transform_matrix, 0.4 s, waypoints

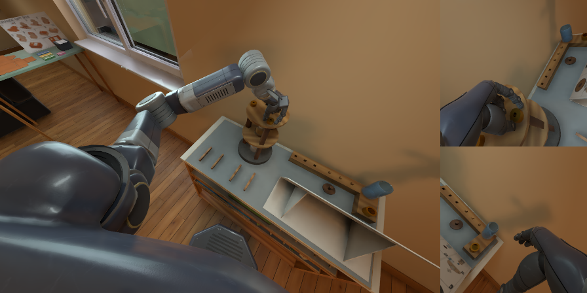R 392 -572 300, 0 0 -100, 100 0 0, 96, tips 15 -12 123, 21 106 124, 4 106 125, -13 107 122, -28 104 102. L 547 7 324, 0 0 -100, -74 67 0, 5, tips -2 -32 124, 31 -60 126, 7 -44 69, -10 -42 62, -21 -41 56. Base. Head 23 55. Camera 100 27 723, 53 23 -82, 39 -92 0
right matrix: 0.000 1.000 -0.002 0.392 1.000 0.000 0.002 -0.572 0.002 -0.002 -1.000 0.300; gripper: 0.096; thumb: 0.015 -0.012 0.123; index: 0.021 0.106 0.124; middle: 0.004 0.106 0.125; ring: -0.013 0.107 0.122; little: -0.028 0.104 0.102
left matrix: -0.669 -0.743 -0.003 0.547 -0.743 0.669 0.000 0.007 0.001 0.002 -1.000 0.324; gripper: 0.005; thumb: -0.002 -0.032 0.124; index: 0.031 -0.060 0.126; middle: 0.007 -0.044 0.069; ring: -0.010 -0.042 0.062; little: -0.021 -0.041 0.056
base: 0.000 0.000 0.000
head: 0.403 0.959

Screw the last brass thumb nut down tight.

right matrix: 0.000 1.000 -0.001 0.392 1.000 0.000 0.001 -0.572 0.001 -0.001 -1.000 0.301
left matrix: -0.676 -0.737 -0.001 0.547 -0.737 0.676 0.001 0.007 0.000 0.001 -1.000 0.325; gripper: 0.017; thumb: 0.014 -0.024 0.124; index: 0.015 -0.067 0.126; middle: 0.007 -0.045 0.069; ring: -0.010 -0.042 0.061
head: 0.394 0.961
